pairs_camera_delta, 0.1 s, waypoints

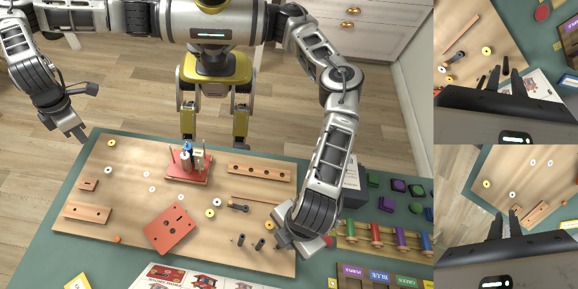R -356 -22 675, 0 54 84, 66 63 -41, 15. L 164 225 613, 0 54 84, 52 72 -46, 23. Base. Camera 742, 0 -54 -84

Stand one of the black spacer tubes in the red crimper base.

R: position x=+0 y=+1 z=+1 rotation rx=-0.1 ry=-0.4 rz=-0.3 | L: position x=-1 y=+4 z=+6 rotation rx=+0.0 ry=+0.1 rz=-0.1 | base forward=+0 left=+0 turn_left=+0.0
